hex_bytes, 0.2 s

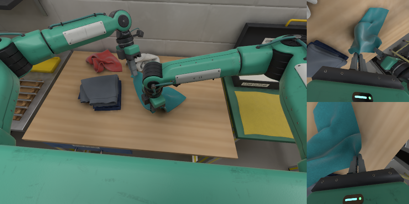R -1 561 330, -1 100 0, 48 1 -88, 4. L -88 479 465, 18 91 -37, 64 -39 -65, 5. Base. Head 5 57. Camera 1441, 0 84 54, 100 0 0

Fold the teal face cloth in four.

88387B6D18077FE73DFFF81B85F7898668307A0FFF800800800800800
